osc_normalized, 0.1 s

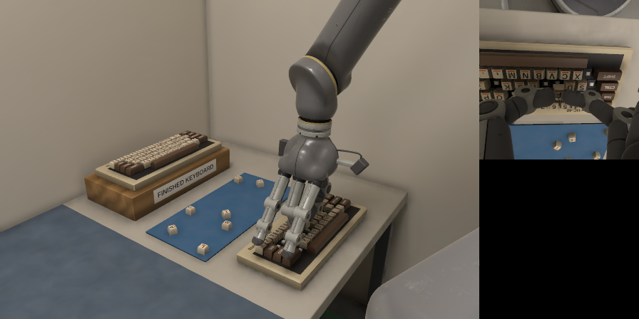R 484 -83 58, -2 7 -100, -33 94 7, 9, tips 0 -17 158, 30 113 166, 0 15 160, -30 114 166. Camera -16 405 497, 76 -51 -41, -56 -83 0

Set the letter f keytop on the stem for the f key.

[-0.001, 0.001, -0.032, 0.000, 0.000, 0.000, 0.93, 0.000, 0.000, 0.000, 0.000, 0.000, 0.000, 0.000, 0.000, 0.000, 0.000, 0.000, 0.000]
